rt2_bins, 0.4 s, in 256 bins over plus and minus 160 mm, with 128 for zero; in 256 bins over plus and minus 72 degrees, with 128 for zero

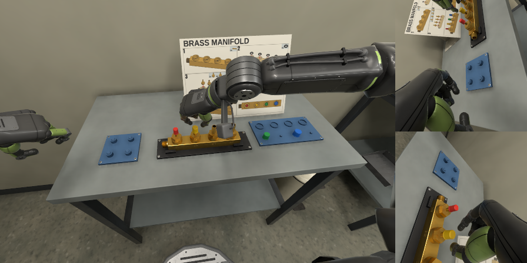R 455 -49 998, 32 -12 -94, 34 94 0, 13, tips 15 27 124, 15 67 126, 6 43 72, -10 40 65, -22 40 58. L 389 327 1021, 32 19 -93, -50 86 0, 22, tips 17 -21 106, 17 -73 107, 6 -43 74, -10 -40 66, -21 -39 60. Base. Head -7 47. Camera 100 -8 1347, 67 -8 -74, -12 -99 0

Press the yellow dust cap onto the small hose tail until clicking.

0 124 118 123 128 128 128 221 128 128 128 128 128 128 128 129 130 128 128 128 128 127 129 128 128 128 128 128 128 197 128 128 128 128 128 128 128 128 128 128 128 128 128 128 128 128 128 128 128 128
